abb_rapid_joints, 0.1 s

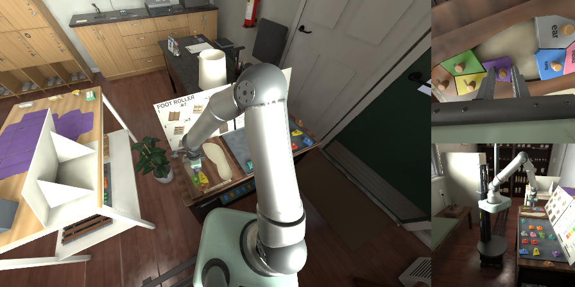R joints -23 38 29 121 -37 30 -32, 332 318 42, 0 0 -100, 93 36 0, 25. Torso joints 492. Base. Head 10 54. Camera 5 162 734, 58 10 -81, 17 -99 0
MoveAbsJ [-22.8,38.1,29.4,120.7,-36.9,30.2,-31.6], vmax, fine, tool0;
g_MoveTo 25.4;
Set_torso [492.2];
Set_base [0.0,0.0,0.0];
Set_head [9.7,54.0];

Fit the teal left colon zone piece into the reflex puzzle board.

MoveAbsJ [-22.6,37.8,29.7,120.8,-36.7,30.4,-31.7], vmax, fine, tool0;
Set_base [-0.1,0.2,0.0];
